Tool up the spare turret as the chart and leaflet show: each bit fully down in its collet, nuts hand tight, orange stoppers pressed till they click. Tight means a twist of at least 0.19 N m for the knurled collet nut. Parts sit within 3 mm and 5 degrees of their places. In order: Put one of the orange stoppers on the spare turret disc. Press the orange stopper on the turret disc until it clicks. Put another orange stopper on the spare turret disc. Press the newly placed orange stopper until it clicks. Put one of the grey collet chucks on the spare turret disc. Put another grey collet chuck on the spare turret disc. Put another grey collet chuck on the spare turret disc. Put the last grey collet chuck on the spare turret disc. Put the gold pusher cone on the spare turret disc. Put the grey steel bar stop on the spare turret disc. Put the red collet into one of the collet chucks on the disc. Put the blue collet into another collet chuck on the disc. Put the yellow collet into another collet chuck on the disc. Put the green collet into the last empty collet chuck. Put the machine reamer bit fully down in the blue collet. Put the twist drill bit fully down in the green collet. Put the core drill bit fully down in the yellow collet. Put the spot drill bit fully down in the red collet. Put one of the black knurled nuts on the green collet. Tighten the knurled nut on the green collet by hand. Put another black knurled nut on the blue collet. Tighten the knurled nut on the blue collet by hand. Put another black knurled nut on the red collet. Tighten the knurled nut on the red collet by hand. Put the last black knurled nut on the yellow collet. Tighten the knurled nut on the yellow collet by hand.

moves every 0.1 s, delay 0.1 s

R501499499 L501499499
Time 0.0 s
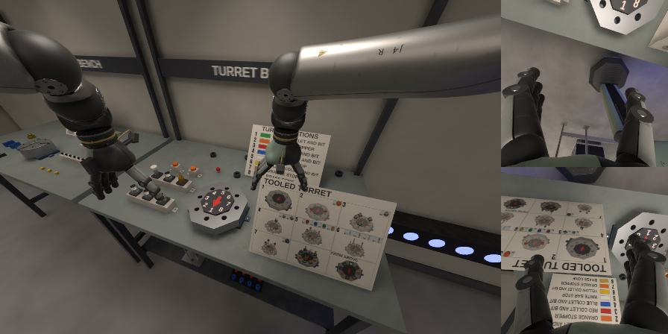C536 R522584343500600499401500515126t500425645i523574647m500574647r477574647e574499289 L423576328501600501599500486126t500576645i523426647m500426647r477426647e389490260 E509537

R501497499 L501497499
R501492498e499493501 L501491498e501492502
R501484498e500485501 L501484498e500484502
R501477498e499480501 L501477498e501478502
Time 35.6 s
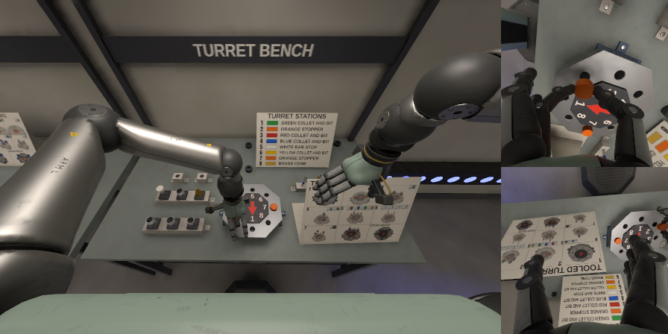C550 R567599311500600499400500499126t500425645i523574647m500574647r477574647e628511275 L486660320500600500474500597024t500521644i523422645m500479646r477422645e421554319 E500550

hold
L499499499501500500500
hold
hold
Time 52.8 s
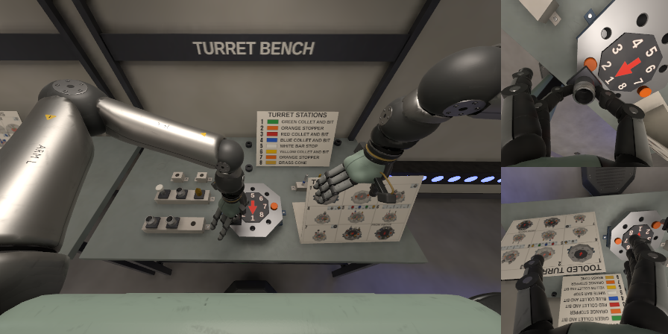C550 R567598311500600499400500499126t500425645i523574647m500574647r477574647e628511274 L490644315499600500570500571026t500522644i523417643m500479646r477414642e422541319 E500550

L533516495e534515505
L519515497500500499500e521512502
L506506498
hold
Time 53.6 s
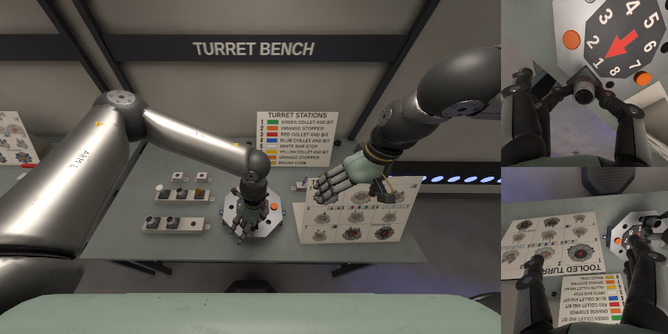C550 R567598311500600499400500499126t500425645i523574647m500574647r477574647e628511274 L503650314500600500570500571026t500522644i523418643m500479646r477414642e438546322 E500550

L500500498501500501500
L500501498502500502500
L500502498502500503500
L500502498502499503500
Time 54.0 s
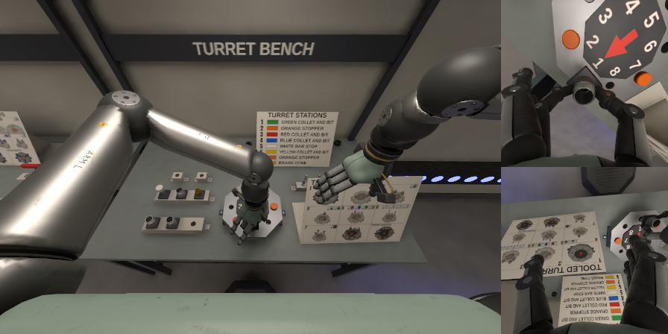C550 R567598311500600499400500499126t500425645i523574647m500574647r477574647e628511274 L503651313497600502570501571026t500522644i523418643m500479646r477414642e441547322 E500550

L500503498
L500503498
L499504498
L499503499
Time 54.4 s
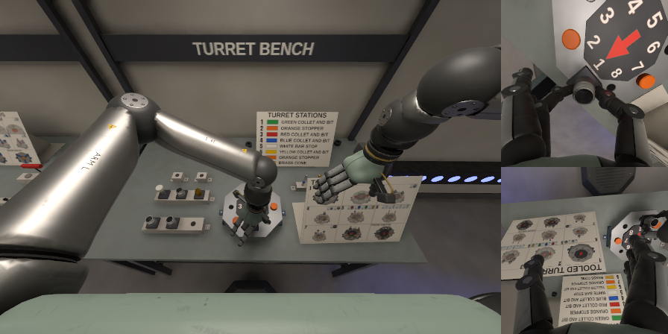C550 R567598311500600499400500499126t500425645i523574647m500574647r477574647e628511274 L503653313496600503570501572026t500522644i523418643m500479646r477414642e443548322 E500550

L499503499
L499503499
L499504499
L499504499
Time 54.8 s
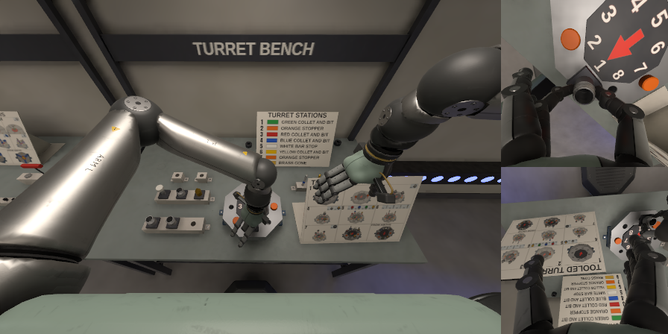C550 R567598311500600499400500499126t500425645i523574647m500574647r477574647e628511274 L503655313496600503570501572026t500522644i523418643m500479646r477414642e443549322 E500550

L499503499
L499503499
L499503499
L499503499
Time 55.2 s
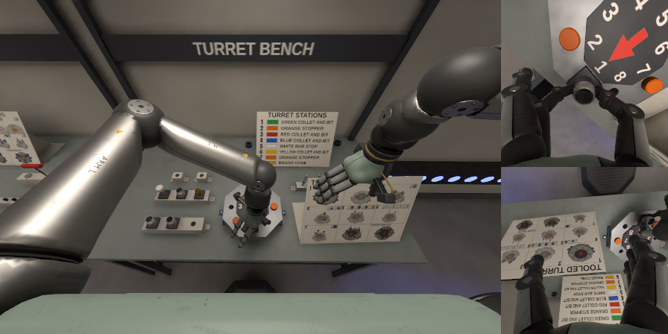C550 R567598311500600499400500499126t500425645i523574647m500574647r477574647e628511274 L503658313496600503570501572026t500522644i523418643m500479646r477414642e443551322 E500550

L499504499
L500504499
L500504499
L499503499
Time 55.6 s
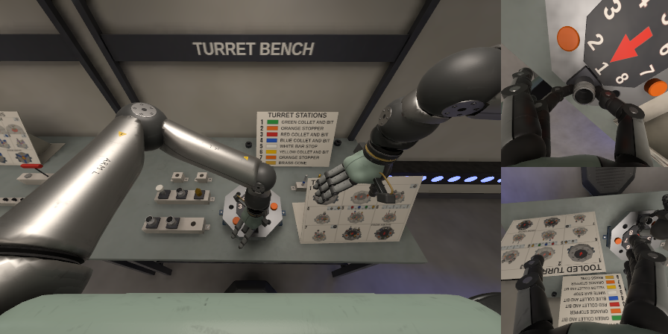C550 R567598311500600499400500499126t500425645i523574647m500574647r477574647e628511274 L503661313496600503570501572026t500522644i523418643m500479646r477414642e444553322 E500550

L499503499
L499503499
hold
hold
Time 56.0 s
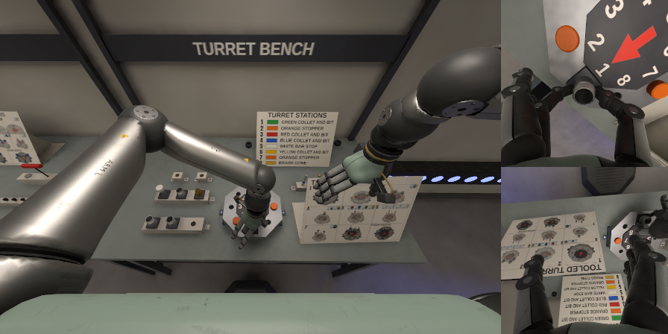C550 R567598311500600499400500499126t500425645i523574647m500574647r477574647e628511274 L503662313496600503570501572026t500522644i523418643m500479646r477414642e444554322 E500550

L499498499
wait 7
L499501499t500477491i500501500m500535483r500498499
L500502499500501500500t500493498m500511497r500499500
Lt500501500i500499500m500500501
L499501498i500499500m500501500
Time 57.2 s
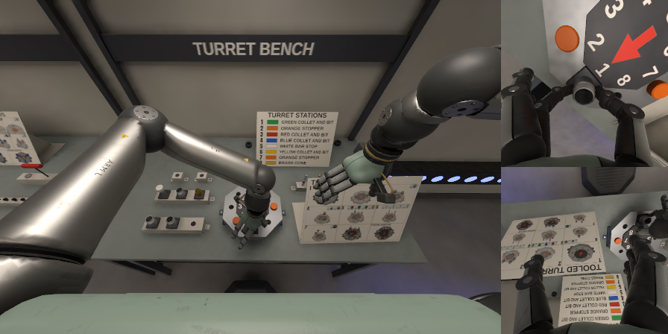C550 R567598311500600499400500499126t500425645i523574647m500574647r477574647e628511274 L503662313496600503570501571027t500522644i523419644m500478646r477413641e444554322 E500550

Lt500501500m500501500
Lt500501500m500500499
Lt500503500i500499499m500498499r500498499
L499499499t500507500i500492495m500494499r500493495
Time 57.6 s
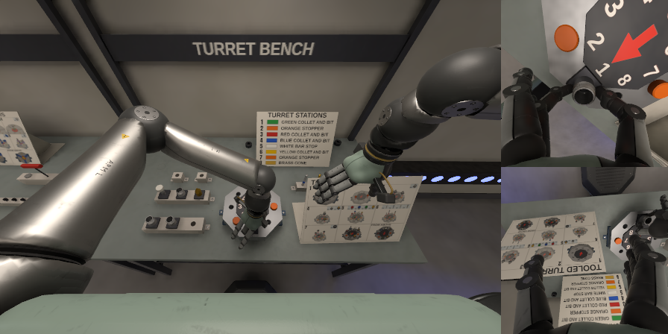C550 R567598311500600499400500499126t500425645i523574647m500574647r477574647e628511274 L503662313496600503570501571032t500525644i523417644m500475646r477414642e444554322 E500550

Lt500508500i500488493m500494500r500490493
Lt500505501i500487492m500496501r500488491
Li500490492r500490492
Li500494495
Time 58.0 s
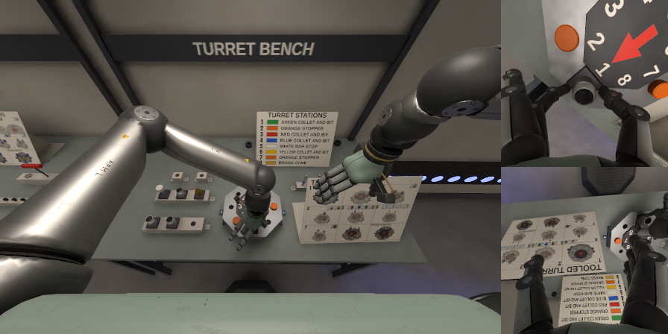C550 R567598311500600499400500499126t500425645i523574647m500574647r477574647e628511274 L503662313496600503570501571044t500532645i523404635m500470647r477402633e444554322 E500550

Li500493494r500496496
L498499499i500492493
Li500496496r500496496
Li500498498r500496496
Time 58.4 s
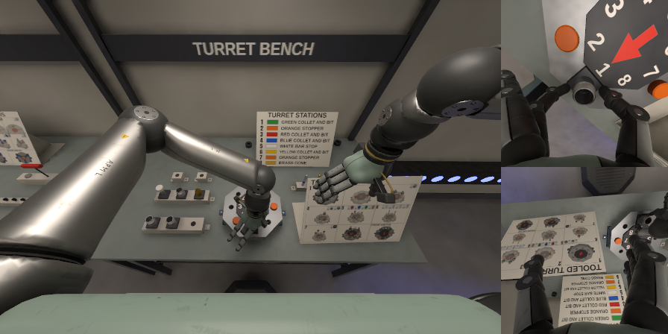C550 R567598311500600499400500499126t500425645i523574647m500574647r477574647e628511274 L503662313496600503570501571044t500532645i523399631m500470647r477401633e444554322 E500550

Li500497498r500496496
Li500497498
L499490499t500502500i500498498m500498500
L499473499
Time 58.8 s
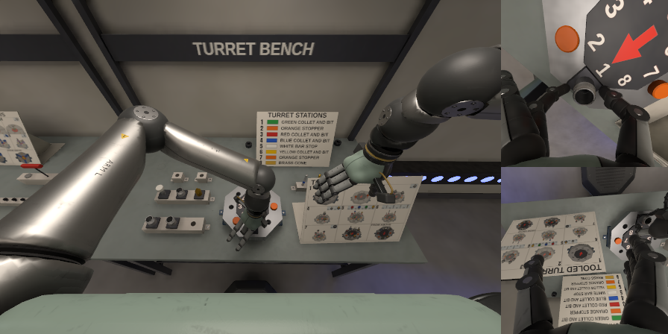C550 R567598311500600499400500499126t500425645i523574647m500574647r477574647e628511274 L503661313496600503570501571045t500532645i523398630m500470647r477402633e444553322 E500550

L489465500500498500500i500499499r500496496
L470470501500495500500
L454480503500492500500i500497497
L447490504499491499500r500496496
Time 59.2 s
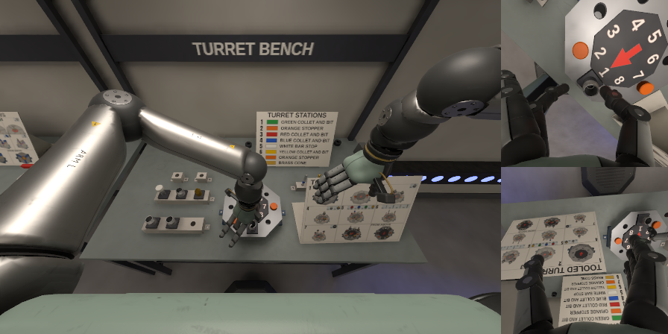C550 R566598311500600499400500499126t500425645i523574647m500574647r477574647e627511275 L492649314496600503565501576048t500533645i523399631m500468647r477402633e430545321 E500550

L444496504499491499500
L444499503499491499500i500497497e445496483
L447500503500492500500e447496480
L446500504500491500500r500496496e448497476
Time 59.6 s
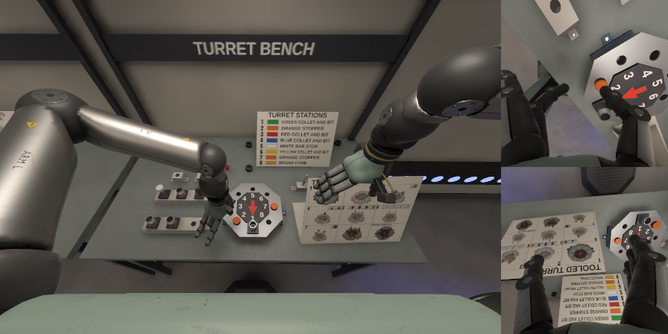C550 R567598311500600499400500499126t500425645i523574647m500574647r477574647e628511274 L471647315497600501556501583048t500533645i523400631m500468647r477402633e412543316 E500550

L447501503499491500500e450498473
L444501504499491499500e450498467
L445502504500491499500e454501464
L446501504500491500500r500496496
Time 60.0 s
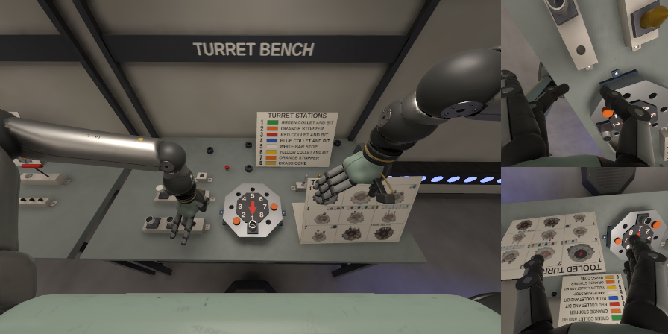C550 R567598311500600499400500499126t500425645i523574647m500574647r477574647e628511274 L448649317498600500544501590048t500533645i523400631m500468647r477402634e389543303 E500550

L446503504500491500500
L446506504500491499500
L454512503500492499500
L467518501500494500500
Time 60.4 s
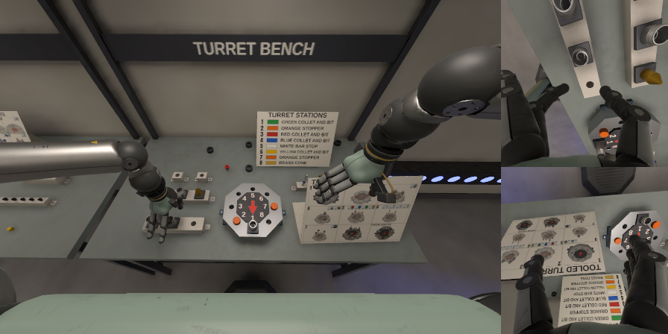C550 R567598311500600499400500499126t500425645i523574647m500574647r477574647e629511275 L423651319500600500531500595048t500533645i523400631m500468647r477403634e370545282 E500550

L481517501500496501500r500496496
L493508501
L499501499
hold
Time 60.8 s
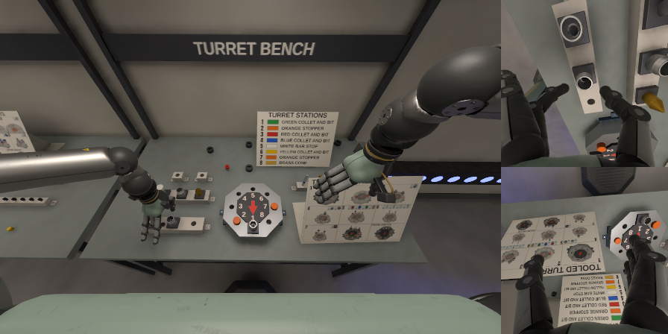C550 R567598311500600499400500499126t500425645i523574647m500574647r477574647e629511274 L418656320500600499527501596048t500533645i523400631m500468647r477403634e369547280 E500550

Lr500496497
hold
hold
L502499500r500496496
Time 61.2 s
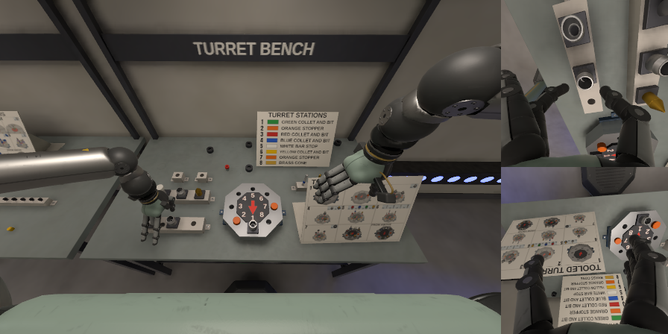C550 R567598311500600499400500499126t500425645i523574647m500574647r477574647e629511275 L418656319499600500527501596048t500533645i523400631m500468647r477401632e368547280 E500550

hold
Lr500496497
Lr500498498
L500499498r500497497
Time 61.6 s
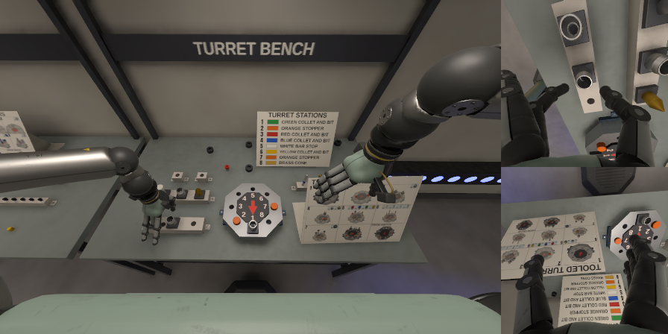C550 R567598311500600499400500499126t500425645i523574647m500574647r477574647e628511274 L418656320499600500527501596048t500533645i523400631m500468647r477399631e369547280 E500550

L500500498t500498500i500498498m500502500
L499506498500499499500t500496499m500506499r500499500
L499512498t500498500m500502500r500499500
L499517499501499500500i500496496
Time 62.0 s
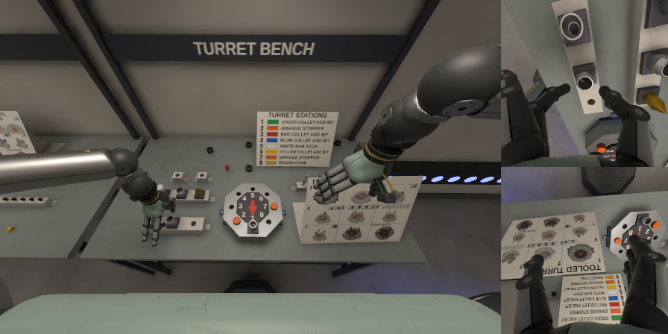C550 R567598311500600499400500499126t500425645i523574647m500574647r477574647e628511275 L418659319500600499527501596042t500531645i523400632m500472646r477397629e368549280 E500550

L500519499501498500500i500496496
L500517499
L500512499i500497498
L500507499
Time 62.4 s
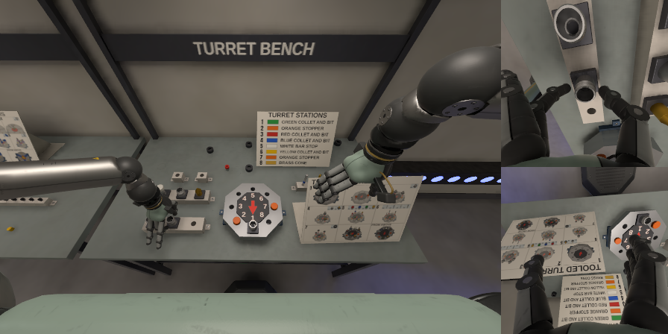C550 R567598311500600499400500499126t500425645i523574647m500574647r477574647e629511274 L418666319500600500525500597043t500531645i523400631m500471647r477398629e369552281 E500550

L501501499
hold
hold
Lt500498500m500502500
Lt500495500m500506500
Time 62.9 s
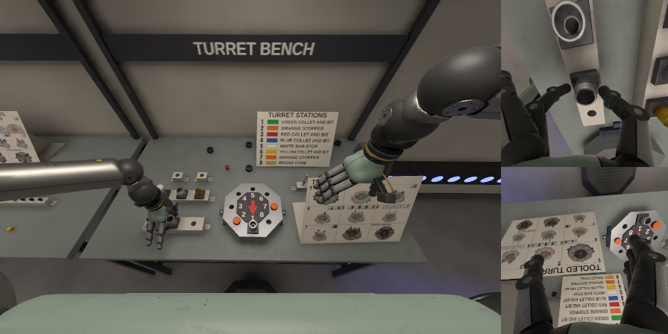C550 R567598311500600499400500499126t500425645i523574647m500574647r477574647e629511274 L418667319500600500525500597042t500531645i523398629m500471647r477398629e370553282 E500550

Lt500491500m500509500
Lt500489500m500511500
Lt500495500m500505500
Lt500494498m500509497
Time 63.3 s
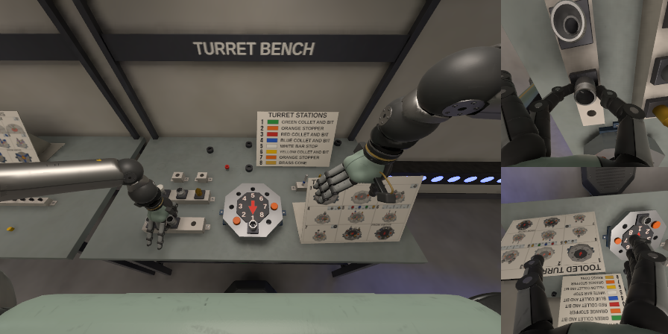C550 R567598311500600499400500499126t500425645i523574647m500574647r477574647e629511274 L418667319500600500525500597029t500525646i523398629m500478647r477398629e369552282 E500550

Lt500482493i500505504m500528487r500505504
Lt500470485i500506505m500543474r500506505
Lt500466483i500506505m500546470r500506505
L500499499t500466483i500506505m500547470r500506505
Lt500467483i500506505r500506505
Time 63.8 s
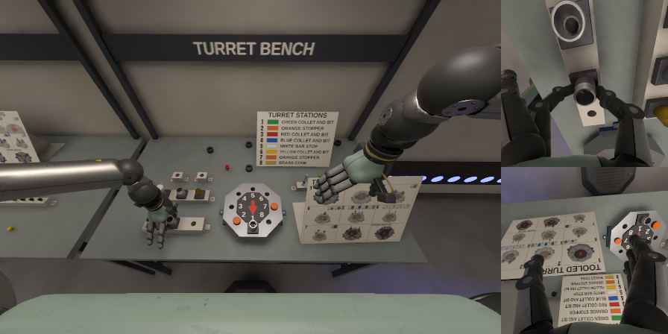C550 R567598311500600499400500499126t500425645i523574647m500574647r477574647e629511274 L418667319500600500525500597026t500523644i523403634m500480646r477403634e370553282 E500550

Li500507505r500507505
Li500507504r500507504
L500497499
L500488499i500506503r500506503
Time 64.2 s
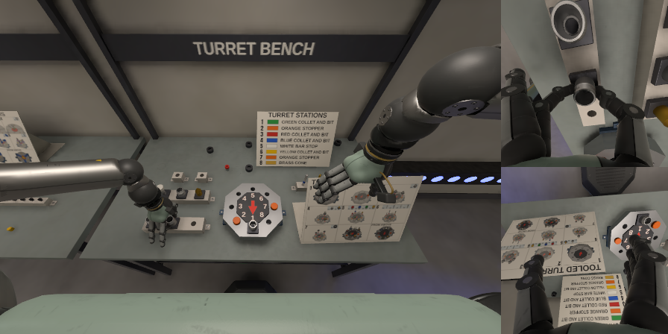C550 R567598311500600499400500499126t500425645i523574647m500574647r477574647e629511274 L418667319500600500525500597026t500523644i523412640m500480646r477412640e370553282 E500550

L500476499i500507504r500507504
L501460500
L504451501500501500500t500468484i500506503r500506503
L519456509500507500500
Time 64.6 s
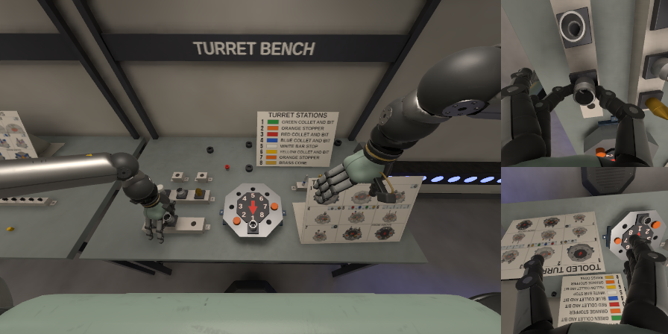C550 R567598311500600499400500499126t500425645i523574647m500574647r477574647e629511274 L418658319500600500525500597026t500523644i523418643m500479646r477418643e368549279 E500550

L536470516500513500500e523482532
L547483523500516501500e534486545
L551491525500516500500e541491546
L552496524500516500500e543495543
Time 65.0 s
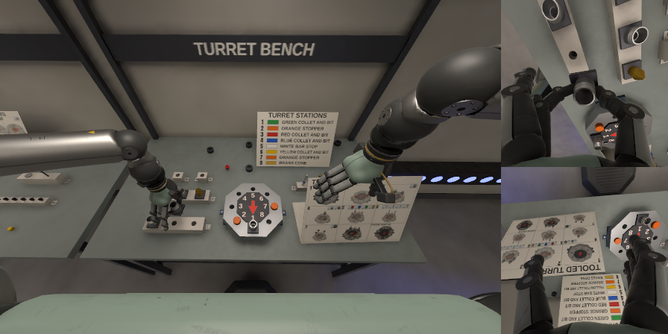C550 R567598312500600499400500499126t500425645i523574647m500574647r477574647e629511275 L433644327500600500543500590026t500523644i523422645m500479646r477422645e380542294 E500550

L551496523500516500500e545496539
L550496522500516500500e547498535
L551497523501516499500e549497531
L551498523501516499500e550498527
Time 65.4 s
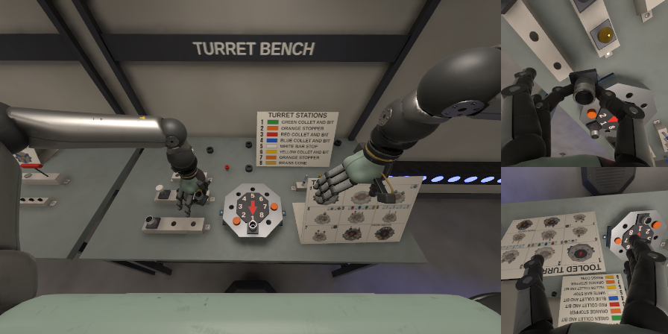C550 R567598311500600499400500499126t500425645i523574647m500574647r477574647e628511274 L452644337500600500561500579026t500523644i523422645m500479646r477422645e394540306 E500550

L549498524500515500500
L549501524500515500500
L548505522501515499500
L538512516501513499500
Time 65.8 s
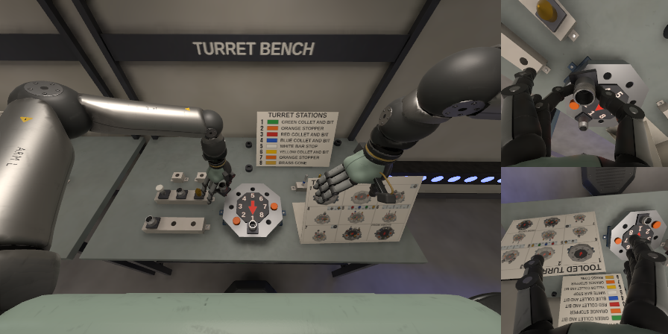C550 R567598311500600499400500499126t500425645i523574647m500574647r477574647e628511274 L474644348500600499578501563026t500523644i523422645m500479646r477422645e416540317 E500550

L523516510501510500500
L510512505
L501502501
L498498498500500499500
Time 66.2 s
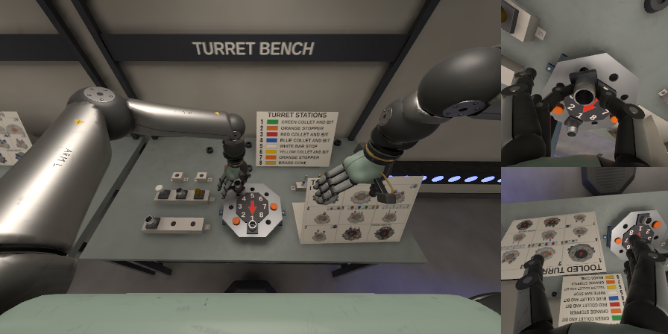C550 R567598311500600499400500499126t500425645i523574647m500574647r477574647e628511274 L486650354500600500586500551026t500523644i523422645m500479646r477422645e429544320 E500550

hold
hold
hold
hold
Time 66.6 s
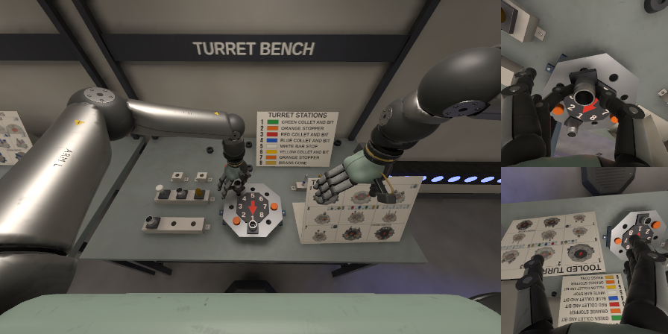C550 R567598311500600499400500499126t500425645i523574647m500574647r477574647e628511274 L486650353501600500586500551026t500523644i523422645m500479646r477422645e429545320 E500550

L498498499
hold
hold
hold
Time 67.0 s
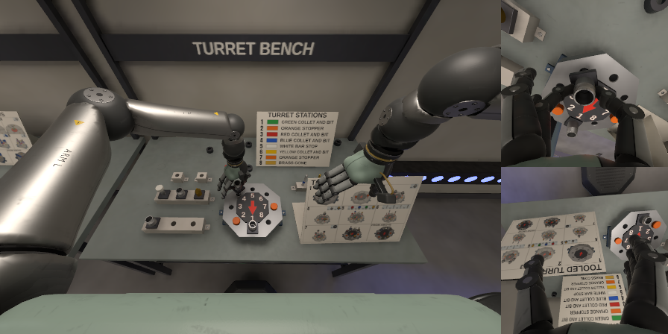C550 R567598311500600499400500499126t500425645i523574647m500574647r477574647e628511274 L486650353500600500586500551026t500523644i523422645m500479646r477422645e428545320 E500550

hold
L499499499501500501500
L499500499
L499501498500500502500
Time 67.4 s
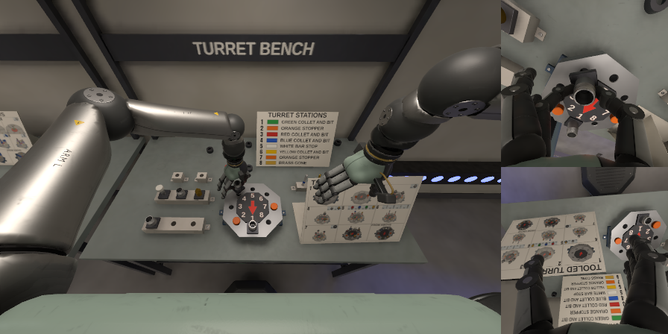C550 R567598311500600499400500499126t500425645i523574647m500574647r477574647e628511274 L486650354500600500586500551026t500523644i523422645m500479646r477422645e429545320 E500550

L499502498500500502500
L499502498500500502500
L499502499
L499503499
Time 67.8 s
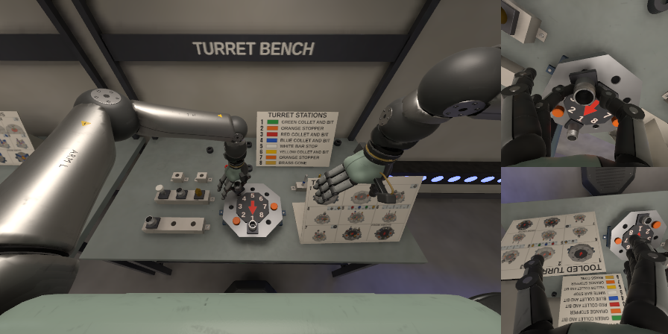C550 R567598311500600499400500499126t500425645i523574647m500574647r477574647e628511274 L486652353497600500586503550026t500523644i523422645m500479646r477422645e431545321 E500550

L499504499
L499503499
L499503499
L499503498
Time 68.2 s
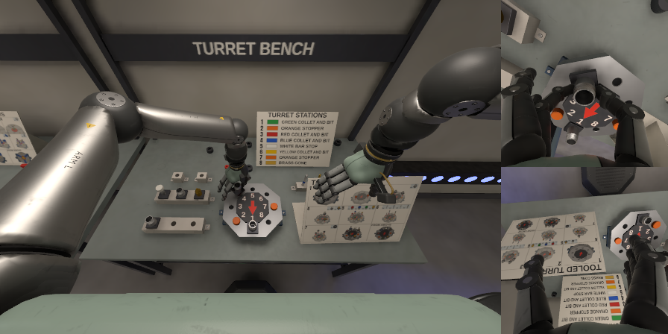C550 R567598311500600499400500499126t500425645i523574647m500574647r477574647e628511274 L486654353497600500586503551026t500523644i523422645m500479646r477422645e432547321 E500550

L499503498
L499503499
L499504499
L499504499
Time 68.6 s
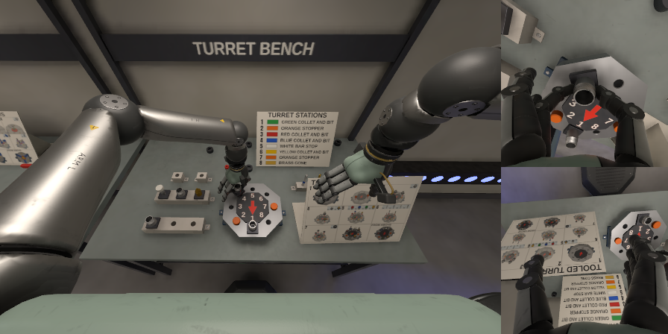C550 R567598311500600499400500499126t500425645i523574647m500574647r477574647e628511274 L486656353497600500586503551026t500523644i523422645m500479646r477422645e432548321 E500550

L499503499
L499502498
L499503498
L499503498
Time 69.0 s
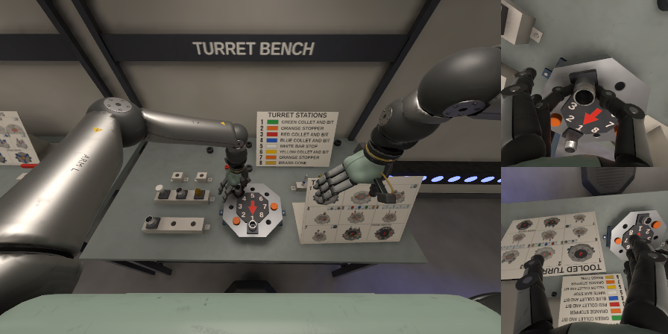C550 R567598311500600499400500499126t500425645i523574647m500574647r477574647e628511274 L486659353497600500586503551026t500523644i523422645m500479646r477422645e433550321 E500550

L499503499
L499503499
L499504499
L499502499
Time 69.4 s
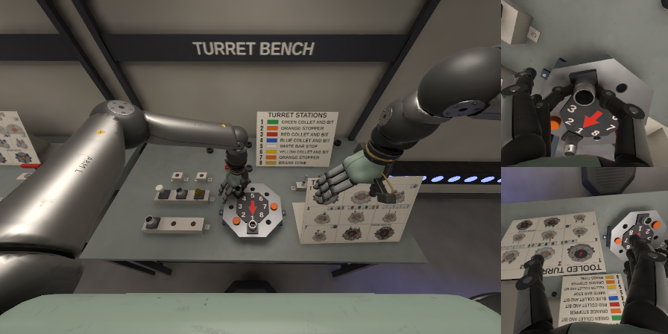C550 R567598311500600499400500499126t500425645i523574647m500574647r477574647e628511274 L486661353497600500586503550026t500523644i523422645m500479646r477422645e433551321 E500550

hold
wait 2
L499498499
hold
hold
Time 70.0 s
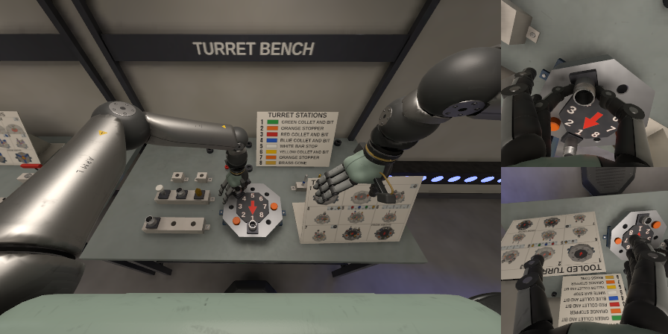C550 R567598311500600499400500499126t500425645i523574647m500574647r477574647e628511274 L486662353497600500586503551026t500522644i523422645m500479646r477422645e433552321 E500550

hold
hold
Li500501500m500548469r500501500
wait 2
L499500499t500477490m500536481
L499501499t500493498m500512497
Lt500501500m500500501
Lm500500499
L499501498500501500500t500501500m500500499
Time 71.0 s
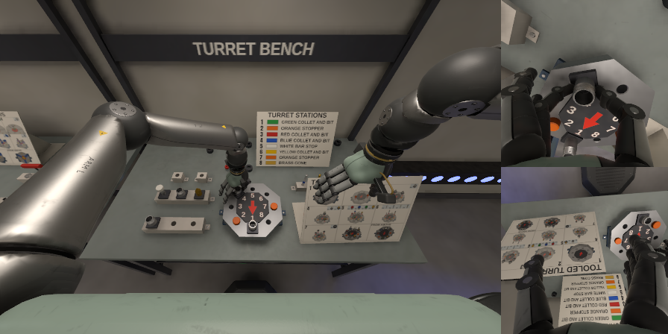C550 R567598311500600499400500499126t500425645i523574647m500574647r477574647e628511274 L486662354497600500586503551030t500524644i523423645m500477647r477423645e433552322 E500550

hold
Lt500503500m500498500
Lt500507500i500490495m500493500r500490495
L499499499t500509500i500483491m500492500r500483491
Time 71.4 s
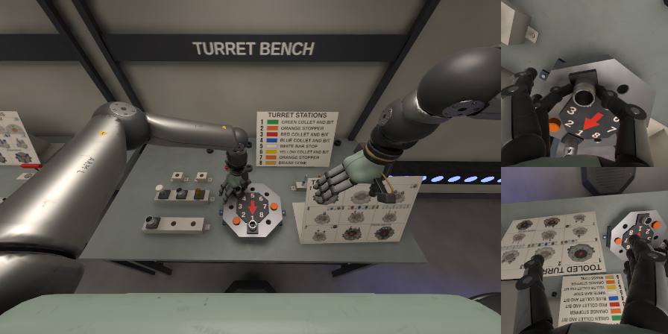C550 R567598311500600499400500499126t500425645i523574647m500574647r477574647e628511274 L486662353497600500587503550035t500527644i523421644m500474647r477421644e433552321 E500550

Lt500505500i500484490m500495500
L499496499t500501500i500486490m500499500r500487491
L499482499t500501500i500490492m500499500r500490492
L496467498
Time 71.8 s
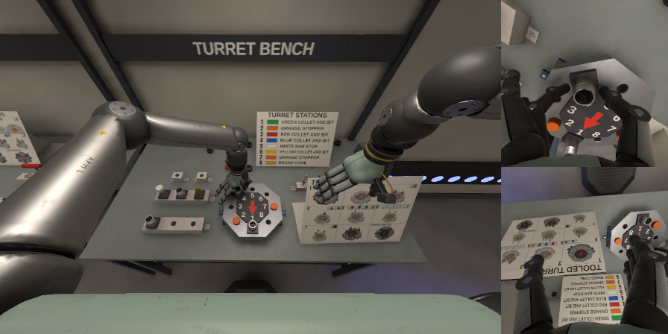C550 R567598311500600499400500499126t500425645i523574647m500574647r477574647e628511274 L486659353497600500587503550045t500532644i523402632m500470647r477402633e433550321 E500550

L481466493500502499500i500496497r500495496
L465473486500504499500m500499500
L454485483500504499500
L450492482500504500500
